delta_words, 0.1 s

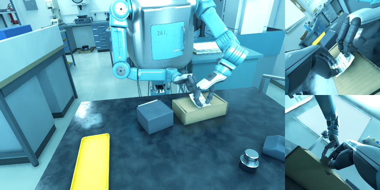R 218 391 695, 27 53 -80, 17 -85 -50, 0, tips 15 39 124, 21 54 124, 4 52 126. L 234 401 631, 0 100 0, 96 0 28, 19, tips 15 -29 123, 21 -62 124, 4 -65 124. Base. Camera 477, -4 48 88, 100 8 0

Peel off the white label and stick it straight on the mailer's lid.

R up 2 near 1 tipaway 0 open 4t500497500i500502500m500503500 L left 3 down 5 away 12 tipaway 0 open 7t499504501i500496501m500498501 B500500500
